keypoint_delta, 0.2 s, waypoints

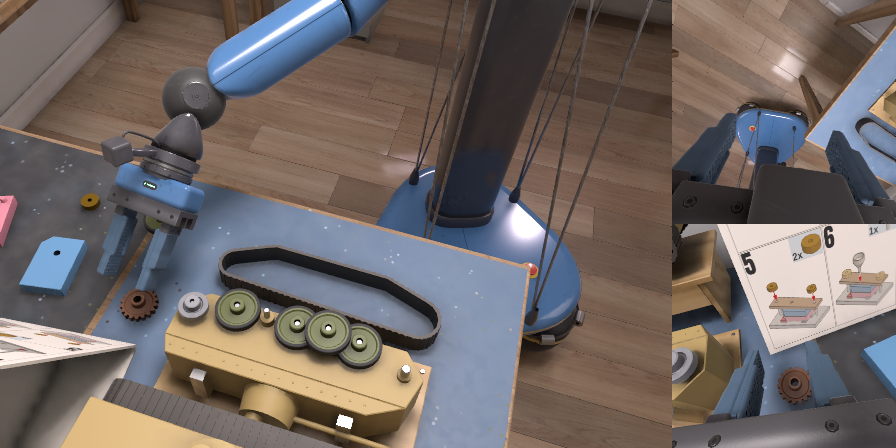R -226 604 385, -33 57 -76, -92 0 39, 44. L 425 359 255, 0 100 0, -100 0 -6, 94. Base. Camera 684, 3 79 61, 100 -4 0

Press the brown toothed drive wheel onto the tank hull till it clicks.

R499520502 L499501499
